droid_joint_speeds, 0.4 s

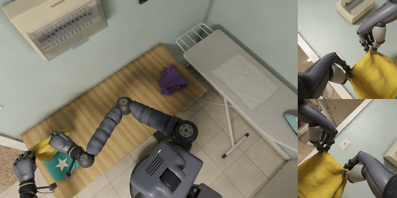R joints 84 -2 -86 94 -1 -96 79, 597 134 276, 74 -5 -67, 67 10 73, 1, tips 17 36 124, 23 52 126, 4 53 126, -13 47 122, -28 49 109. L joints 56 66 -48 103 100 -19 -27, 634 245 276, 63 -39 -67, -48 48 -73, 2, tips 17 -34 125, 21 -51 126, 9 -50 127, -12 -47 122, -28 -49 109. Torso joints 661. Base. Camera 100 41 1266, 21 -32 -92, -84 -55 0

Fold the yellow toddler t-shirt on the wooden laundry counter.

[0.00, 0.05, 0.03, 0.07, 0.01, -0.02, -0.02, 1.00, 0.000, 0.000, 0.000, 0.000, 0.000, 0.000, 0.000, 0.000, 0.000, 0.000, 0.000, 0.000, 0.000, 0.000, 0.000, 0.07, 0.00, -0.06, 0.06, -0.21, 0.00, 0.24, 1.00, 0.000, 0.000, 0.000, 0.000, 0.000, 0.000, 0.000, 0.000, 0.000, 0.000, 0.000, 0.000, 0.000, 0.000, 0.000, 0.000, 0.000, 0.000, 0.000]
